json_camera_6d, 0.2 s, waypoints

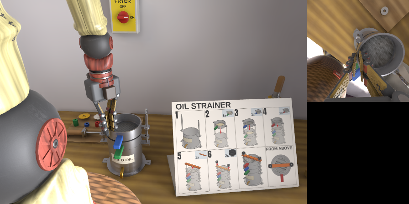R -147 91 631, 2 89 45, 75 -31 59, 6. Camera 1301, 0 -90 -44
{"arm": {"position": [-0.147, 0.091, 0.631], "rotation": [-0.665, -0.324, 0.673, 0.747, -0.307, 0.590], "gripper": 0.006}}

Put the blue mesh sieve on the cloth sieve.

{"arm": {"position": [-0.148, 0.096, 0.632], "rotation": [-0.665, -0.326, 0.672, 0.747, -0.312, 0.587], "gripper": 0.000}}
